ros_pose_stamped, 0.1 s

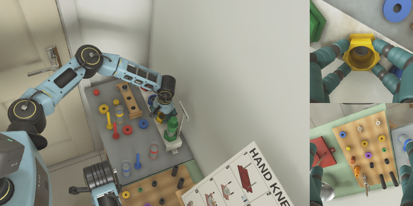R 284 29 282, 0 0 -100, 0 100 0, 112, tips 19 -66 131, 19 66 131, -19 66 131, -19 -66 131. L 513 428 72, 1 0 -100, -73 69 0, 27, tips 19 22 130, 19 -22 131, -19 -21 131, -19 22 131. Base. Camera 359 -248 1308, 9 51 -85, 100 -8 5
right_pose: {position: {x: 0.2841, y: 0.0287, z: 0.2819}, orientation: {x: 0.000, y: -1.000, z: 0.001, w: 0.001}}
right_gripper: {position: 0.1117}
right_thumb: {thumb_x: 0.0186, thumb_y: -0.0659, thumb_z: 0.1312}
right_index: {index_x: 0.0186, index_y: 0.0657, index_z: 0.1312}
right_middle: {middle_x: -0.0186, middle_y: 0.0657, middle_z: 0.1312}
right_ring: {ring_x: -0.0186, ring_y: -0.0657, ring_z: 0.1312}
left_pose: {position: {x: 0.5131, y: 0.4284, z: 0.0721}, orientation: {x: -0.395, y: 0.919, z: 0.001, w: 0.004}}
left_gripper: {position: 0.0275}
left_thumb: {thumb_x: 0.0192, thumb_y: 0.0216, thumb_z: 0.1302}
left_index: {index_x: 0.0186, index_y: -0.0221, index_z: 0.1306}
left_middle: {middle_x: -0.0186, middle_y: -0.0212, middle_z: 0.1308}
left_ring: {ring_x: -0.0186, ring_y: 0.0215, ring_z: 0.1311}
base: {forward: 0.0000, left: 0.0000, turn_left: 0.000}

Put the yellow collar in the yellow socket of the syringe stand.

right_pose: {position: {x: 0.2839, y: 0.0287, z: 0.2819}, orientation: {x: 0.000, y: -1.000, z: 0.001, w: 0.001}}
left_pose: {position: {x: 0.5132, y: 0.4281, z: 0.0720}, orientation: {x: -0.397, y: 0.918, z: 0.001, w: 0.001}}
left_gripper: {position: 0.0348}
left_thumb: {thumb_x: 0.0192, thumb_y: 0.0256, thumb_z: 0.1302}
left_index: {index_x: 0.0186, index_y: -0.0271, index_z: 0.1306}
left_middle: {middle_x: -0.0186, middle_y: -0.0262, middle_z: 0.1308}
left_ring: {ring_x: -0.0186, ring_y: 0.0255, ring_z: 0.1311}
base: {forward: 0.0000, left: -0.0001, turn_left: 0.000}
